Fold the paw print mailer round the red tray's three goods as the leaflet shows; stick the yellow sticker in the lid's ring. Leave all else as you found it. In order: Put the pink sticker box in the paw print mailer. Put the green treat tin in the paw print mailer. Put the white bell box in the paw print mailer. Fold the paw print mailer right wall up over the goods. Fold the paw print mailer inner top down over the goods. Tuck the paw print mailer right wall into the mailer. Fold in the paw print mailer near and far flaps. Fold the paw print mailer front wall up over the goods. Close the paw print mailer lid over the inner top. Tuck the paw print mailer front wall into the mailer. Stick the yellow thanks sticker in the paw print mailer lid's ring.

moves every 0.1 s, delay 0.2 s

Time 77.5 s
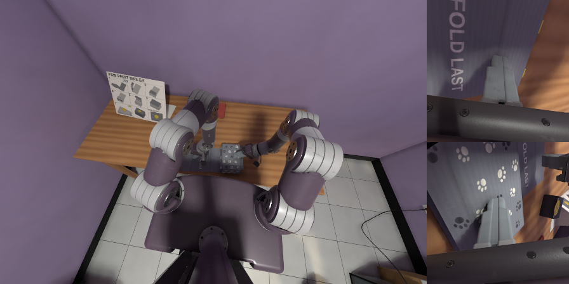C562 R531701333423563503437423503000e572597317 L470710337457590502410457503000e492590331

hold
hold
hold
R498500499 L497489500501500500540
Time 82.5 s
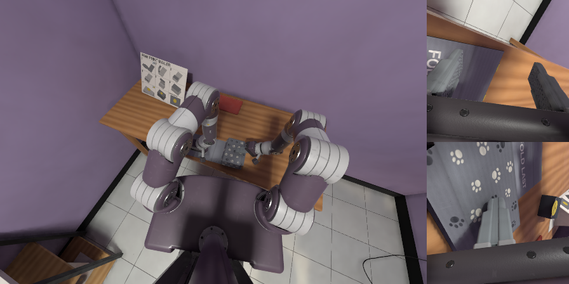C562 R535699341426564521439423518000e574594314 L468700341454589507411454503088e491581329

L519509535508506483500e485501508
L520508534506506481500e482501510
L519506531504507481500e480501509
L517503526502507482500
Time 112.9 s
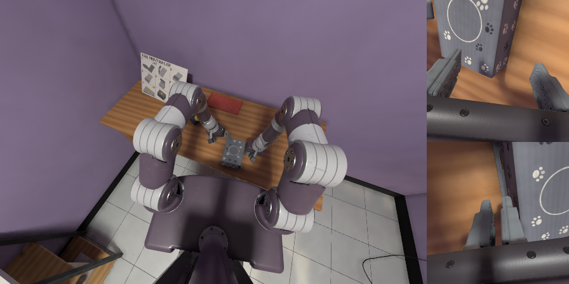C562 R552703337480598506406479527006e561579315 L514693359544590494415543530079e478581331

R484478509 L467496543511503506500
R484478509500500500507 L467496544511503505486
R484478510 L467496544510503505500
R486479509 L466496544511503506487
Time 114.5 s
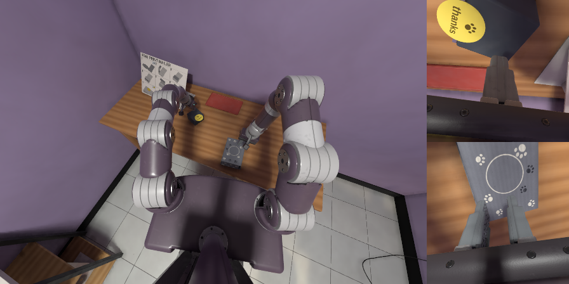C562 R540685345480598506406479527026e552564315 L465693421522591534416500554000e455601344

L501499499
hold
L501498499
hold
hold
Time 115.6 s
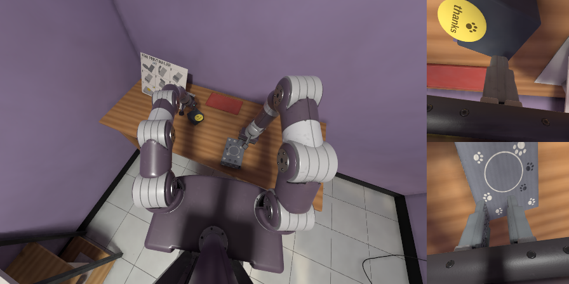C562 R540686347482598508407480530026e551564316 L466693421522591534416500554000e455601344

R479513547514522495500
R470511553518525498500
R460507556522527502500e464531501
R450502555525528508500e461532500 Le500501500
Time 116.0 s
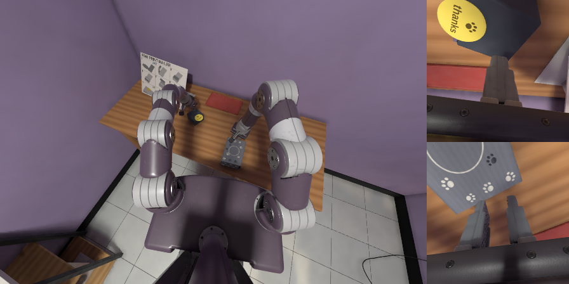C562 R533692364493596526417480552026e543571320 L466693421522591534416500554000e455601344

R441497551527526514500
R437492542527523519500
R437488530525520522500
R440487520522516524500
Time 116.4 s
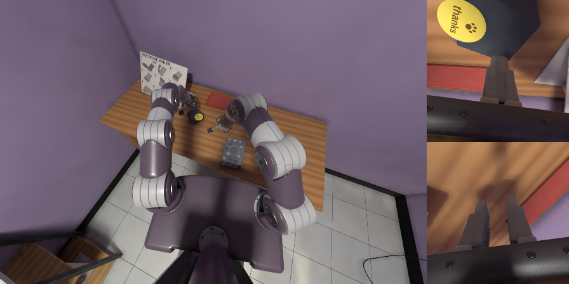C562 R511692386498581559447450568026e527583320 L466691421522591534416500554000e455599344

R449487512518511522500
R459488506514507519500
R472491502510504514500
R486494500505502508500
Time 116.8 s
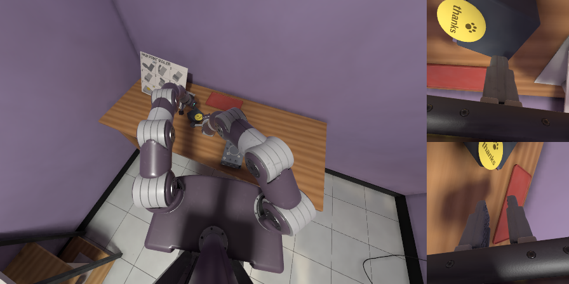C562 R485687394490558581486419556026e513596314 L466691421522591534416500554000e455599344

hold
hold
hold
R501499499501500500500
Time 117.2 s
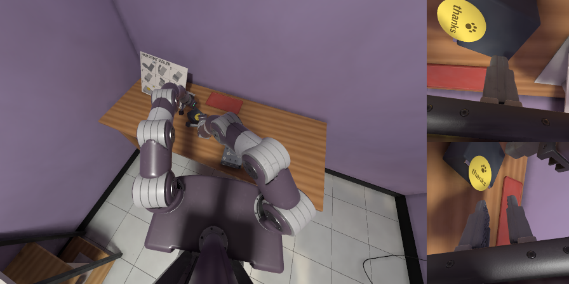C562 R481686395488554584492416553026e511598313 L466691421522591534416500554000e455599344

R500500499
R499507500507500501500
R498514501514501502500 L501499499
R497519501517501502500 L500505500
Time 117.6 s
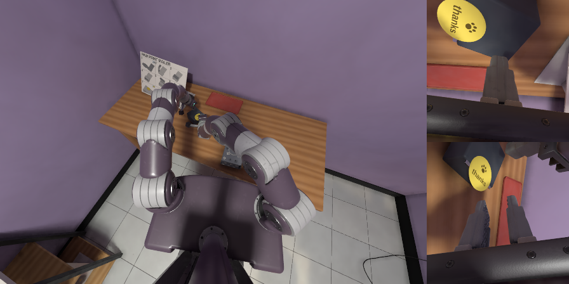C562 R481687395488550586493413549026e511601313 L466691421522591534416500554000e455599344

R496519501518500502500 L499511502
R496519501518500503500 L498514504500500501500
R497518501517500503500 L498513504
R497516507513500502500 L499510502
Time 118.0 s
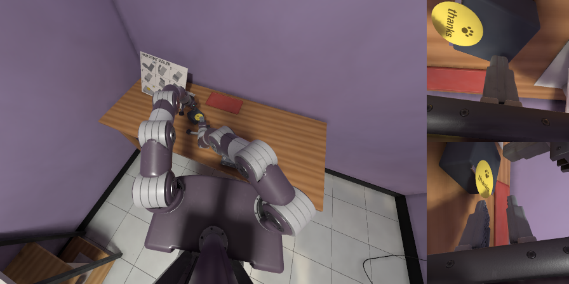C562 R480695396488527596496404527026e509621311 L465696422522591534416500554000e455605345

R497511515508500501500 L500507500
R499506518504500500500 L501505499
R500504515502500500500 L501506498
R500501509
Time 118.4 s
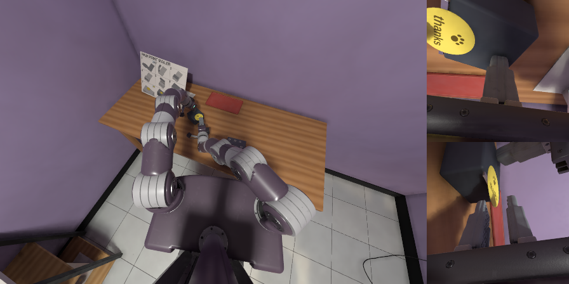C562 R478701401488514598498401514026e510636310 L465699423522591534416500554000e455609345

R500500503 L501505498
hold
hold
R501500500 L501504498
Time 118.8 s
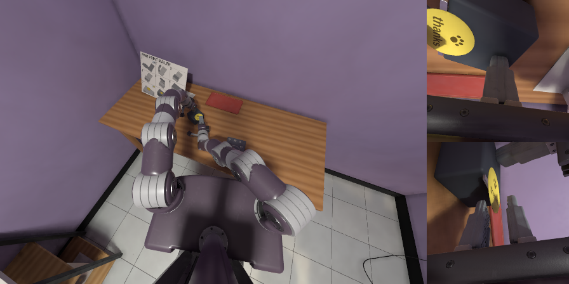C562 R478702405488513598498401513026e512642311 L465699424521591535416499554000e455610346

R501501500500500500474 L501503498
R501501499
hold
hold
R500499499498500500500
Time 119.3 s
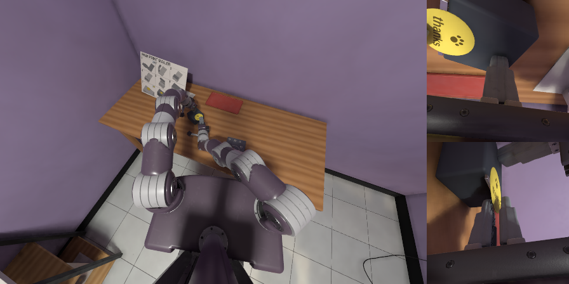C562 R478702405488513598498401513000e512643310 L465699424521591534416499554000e455609346

R500499499494500497500
R500498499489500493500
R500498499486501490500
R501498500486501489500
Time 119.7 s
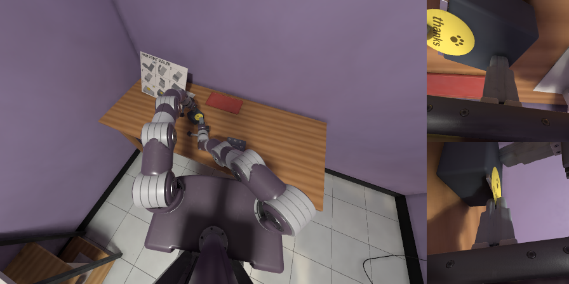C562 R478702405489518598492402517000e511637312 L465699424521591534416499554000e455609346

R501497500486500489500
R501497500486500489500
R501498500486500488500
R500498500487500488500
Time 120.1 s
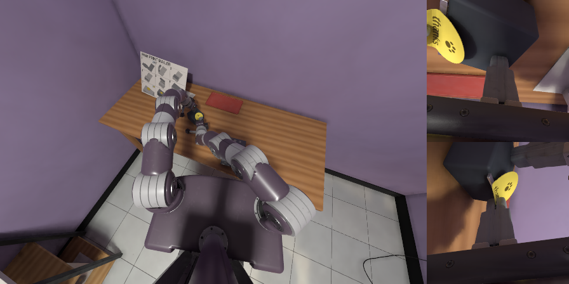C562 R478701405494539592476410536000e508625315 L465699424521591535416499554000e455610346

R500497500487501488500
R500497499487501489500
R502498497492500493500
R504498494
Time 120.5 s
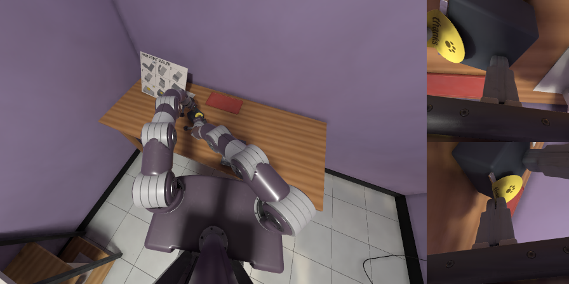C562 R478701405503556583461424553000e505619317 L465699424521591535416499554000e455609346

R507497493
R509497491 L501502498
R510495490 L501497498
R509494490 L501492498
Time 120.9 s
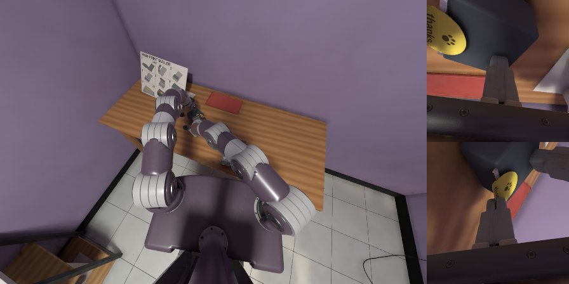C562 R479700403505560580458428556000e505615317 L465699424521591535416499554000e455609346

R506495493 L501491498
L501495498
hold
hold
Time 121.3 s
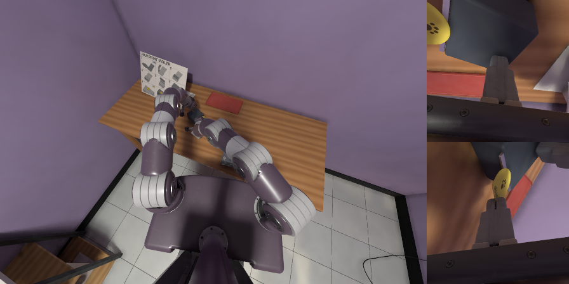C562 R482699399505560580458428556000e506611317 L465697423521591534416500554000e455607345

hold
hold
R502498498
L501497498
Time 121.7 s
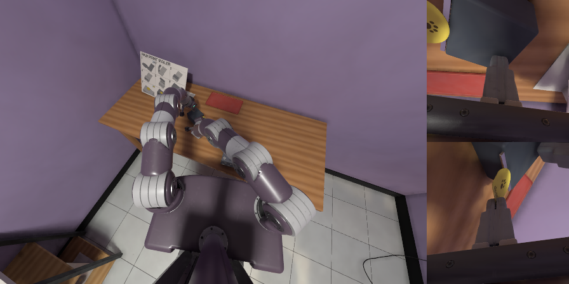C562 R482699400505560580458429556000e506611317 L465698423521591534416500554000e455607345

R501498499
hold
hold
hold
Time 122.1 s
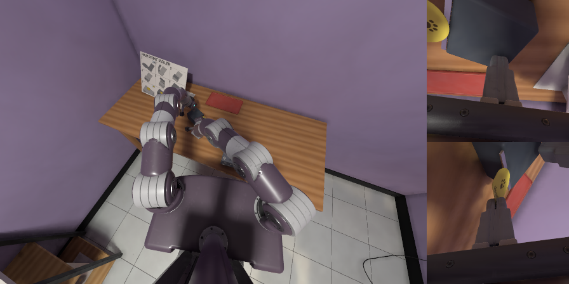C562 R482699399505560580458429556000e506611317 L465697423521591534416499554000e455606345

R513486487500495500500
R525474475500489500500 L502497496500499500500
R531471469499487501500 L511487483497497498500
R532476469499487500500e526458498 L521476468494494496500e504482498
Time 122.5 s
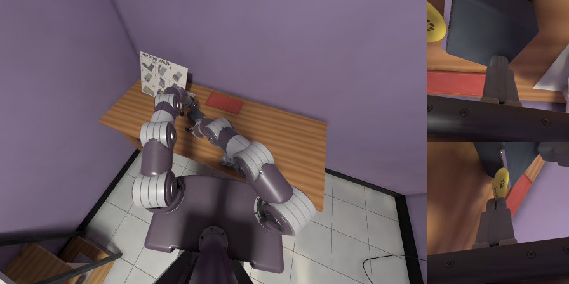C562 R484696397503559580456429555000e507606316 L465697423522591534416500554000e455606345

R533483468500486500500 L526473461493492496500
R532491467500484500500 L527476459493492496500
R533498466499483500500 L529483458492492496500
R533501465499482500500 L530490457492491495500
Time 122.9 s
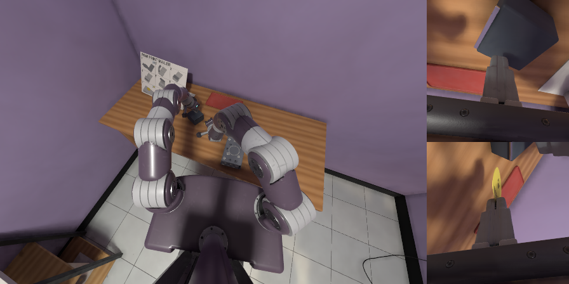C562 R499686383484559579445428543000e522586315 L474689410523593529411508545000e460591338

R534503464499482501500 L532495455492491495500
R534502463500482501500 L532497455491492495500
R534502463500482500500 L532497455491492495500
R533502463500482500500 L532497456492491495500
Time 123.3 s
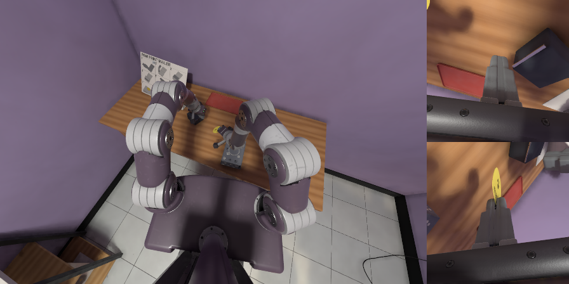C562 R513687369464560572435429528000e539583317 L486686392527594523407519532000e466581332

R533502464500482501500 L532497455492491495500
R533503463499482501500 L532497455491492494500
R530509468499484500500 L532497455491492494500
R524514474500487500500 L532497455492491495500
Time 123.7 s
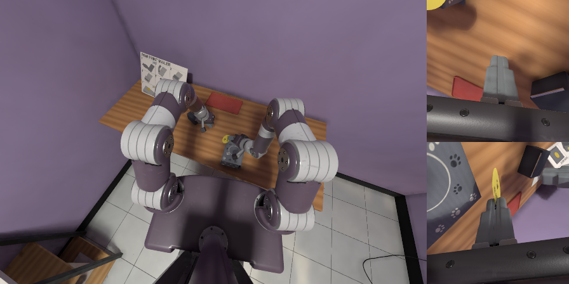C562 R528688354447560560431429510000e562584316 L500685374531594516406528517000e473575324

R513510485 L531497456492491495500
R504504494500498500500 L531497456492492494500
L531497456492492494500
L529497458492492495500
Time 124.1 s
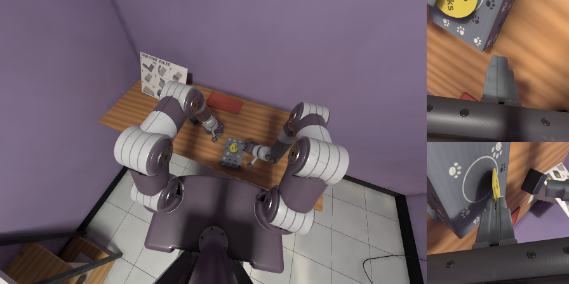C562 R535692345439560552430429499000e572588316 L512684358536593510407535503000e477572318

L519498473495495497500
hold
L500499498499500499500
hold
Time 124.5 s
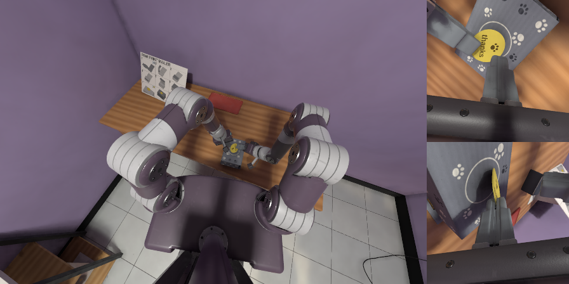C562 R536692345438560551430429499000e572588316 L524683343540591506409541489000e483571310

L500499499
hold
R499499499
hold
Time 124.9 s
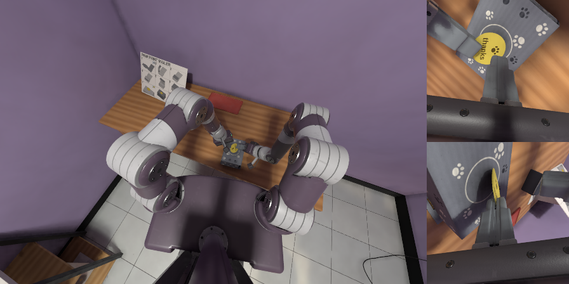C562 R536692345439560551430429499000e572588316 L524683342541591505410541489000e483571310

hold
hold
R498502497502499507500 L503505500500500499500
R497504495503498514500 L507512500
R500505496501499516500 L509514501
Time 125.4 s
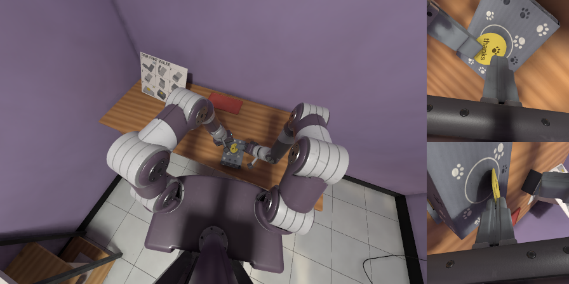C562 R536692345439560551430429499000e572588316 L524683342541591505410542489000e483571310

R503505498499500516500 L509513501
R503506499499500515500 L507511500
R502506499499500513500 L505509499
R500503499499500508500 L503505499
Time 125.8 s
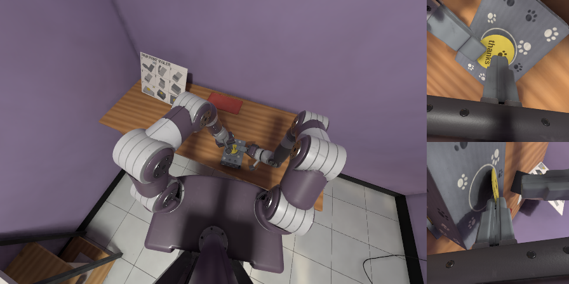C562 R535694344426544551447415497000e580600316 L528689343542591505410542489000e485576312

hold
hold
hold
L499499500
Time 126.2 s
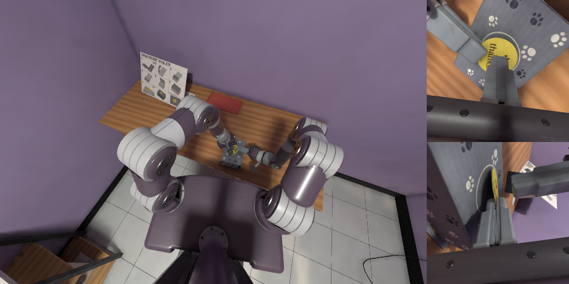C562 R536696344421535550459409498000e583607316 L529692343542591505410542489000e487579312

L499500500
L500507500
L502515499
L501516499
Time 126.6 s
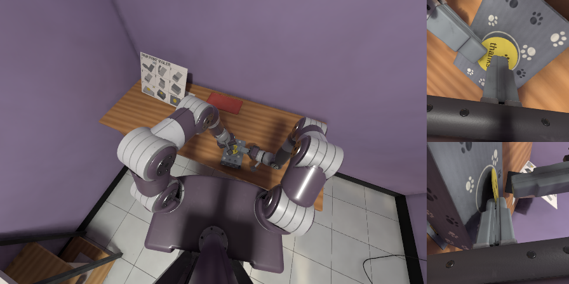C562 R536696344421535550458409499000e584607316 L529692343542591505410542489000e487579312

L500512500
L499507499
R499498499500500500514
R498496499
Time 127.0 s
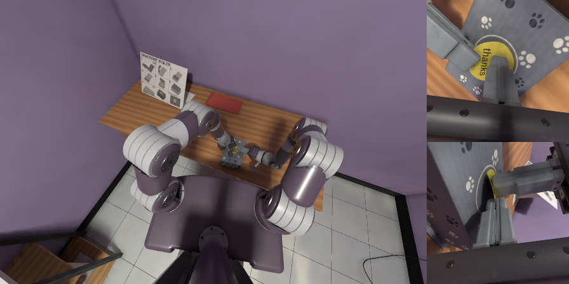C562 R536696344421535550458409499000e583607316 L530698343542591505410542489000e488585313

R497494499
R498495500
R501497500
R510497501
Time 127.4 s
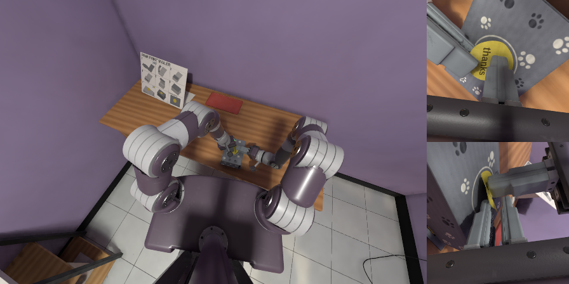C562 R535695344421536550458409499014e583606316 L530698343542590505410543489000e488586313

R520494502 L499501499500500501500
R529484503 L500497499499500507500
R533474503500500500533 L501493499498500513500
R530469503 L507493501498500515500
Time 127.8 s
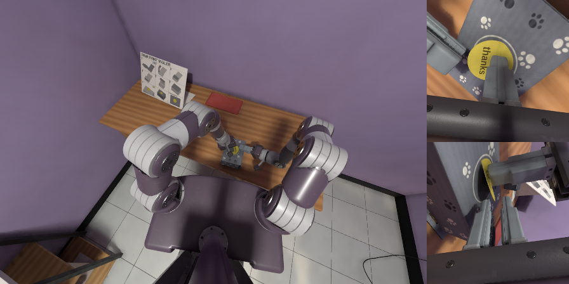C562 R544691345421535550458409499014e589602314 L530698343538592504409539488000e490584315

R524468502 L511496501499501514500
R513478501 L510502500499501512500
L505506499499500509500
L502507500500499505500
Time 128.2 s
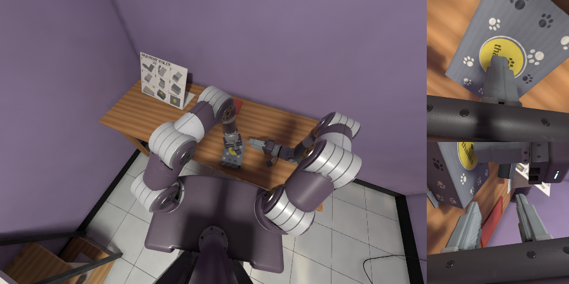C562 R554680346421536550458409499047e594591309 L534697343518598501402518488000e504578321

L500506500
L499504500
L499502500
L500498500
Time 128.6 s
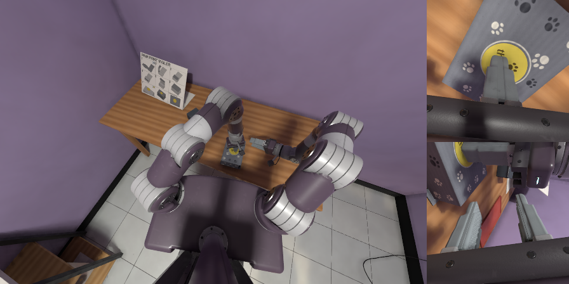C562 R554680346421536550458409499047e594591309 L534699344514599501402514488000e507580322

L502493500
L508492501
L512495501
L510503500
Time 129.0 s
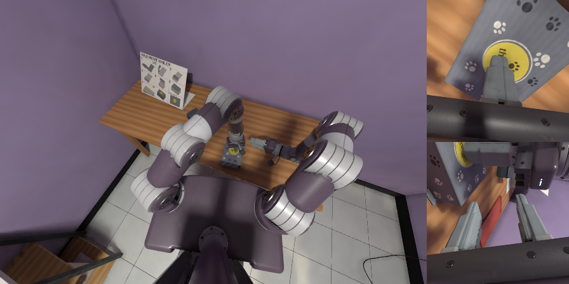C562 R554680346421535550458409499047e594591309 L536697344514599501402514487000e507579320

L505508500
L501507500
L499501500
L498495499
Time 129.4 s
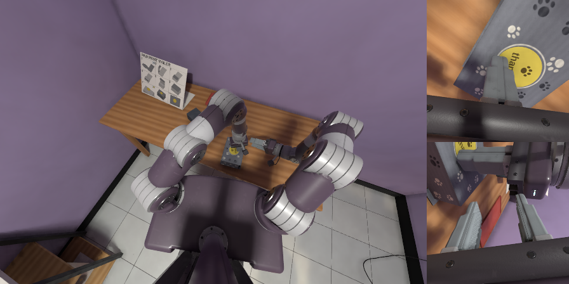C562 R554680346421535550458409499047e594591309 L539699344513599501402513487000e509581321

R500499500 L496486500
L489475502
L481470505500500500528
L470471509
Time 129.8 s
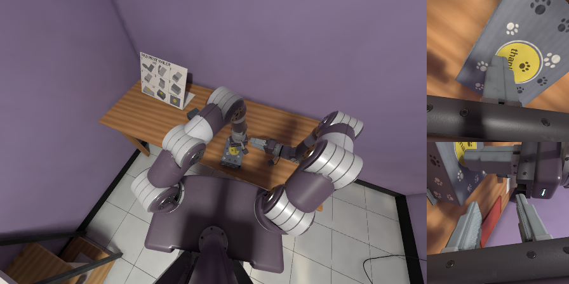C562 R554680346421535550458409499047e594591308 L537694344514599501402514487000e506576320

L460476512500500500540
L456484514500500500538
L457490513
L471495508
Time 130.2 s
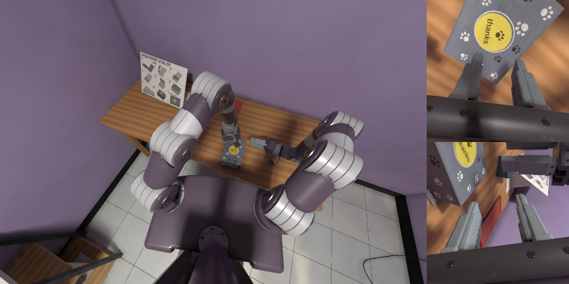C562 R554679346421535550458409499047e594591309 L522684350514599502402515488066e495566322

L488498501
L497499499
hold
hold
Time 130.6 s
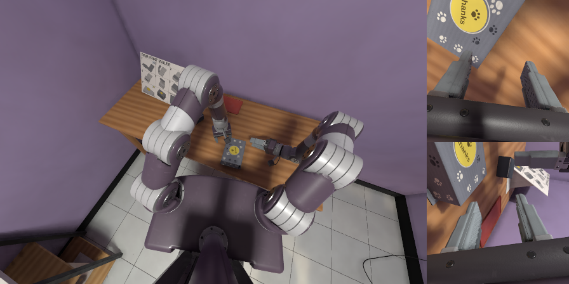C562 R554679346421535550458409499047e594591309 L515682352514599502402514488066e490564323

hold
R498499500 L498500499
L497501500
hold
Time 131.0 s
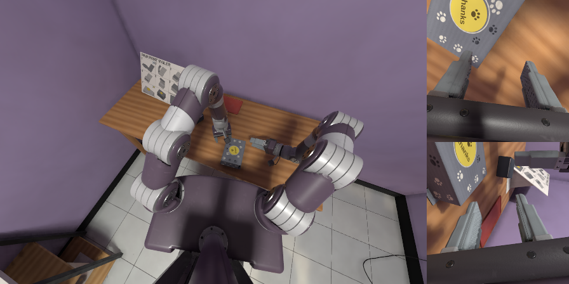C562 R554679346421535550458409499047e594591309 L515683352514599502402514487066e490564323

hold
hold
hold
hold
